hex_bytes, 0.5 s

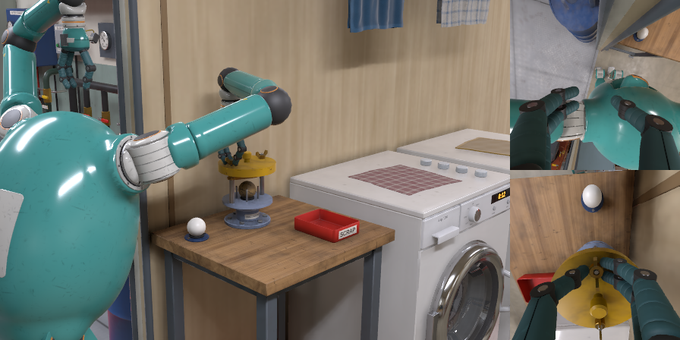R -71 461 1829, 0 100 1, -68 -1 73, 15, tips 0 -17 145, 12 15 146, -12 16 147. L -477 222 1723, 0 100 0, 82 0 -57, 46, tips 0 32 145, 12 -31 147, -12 -31 147. Base. Camera 672, 0 26 97, 100 0 0

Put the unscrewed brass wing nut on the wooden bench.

7FD7F2723800800800FFF8008697D88007BC7E98007A07DE800800800800800800A36800800800800800800800800800800800800
